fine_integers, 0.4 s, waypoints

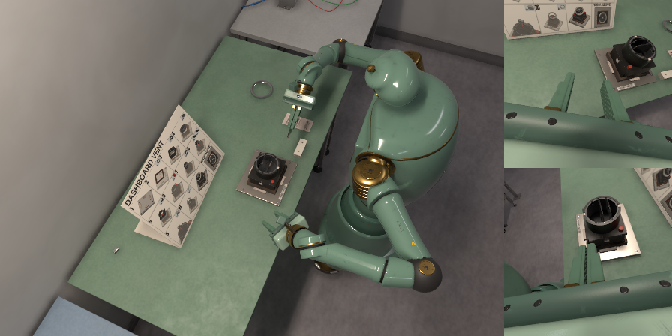R 395 69 184, -1 81 -59, 100 1 -1, 1. L 320 439 188, 74 -35 -57, -42 -91 1, 40. Base. Camera 133 892 1406, 23 -43 -87, -91 -40 -4
39479,6873,18350,-16480,-16582,-8303,142,32004,43873,18753,25537,-5639,13301,3989,0,0,0

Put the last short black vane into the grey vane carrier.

41172,19113,17490,-16422,-16516,-8518,0,31998,43872,18754,25521,-5640,13308,3989,2,0,-2
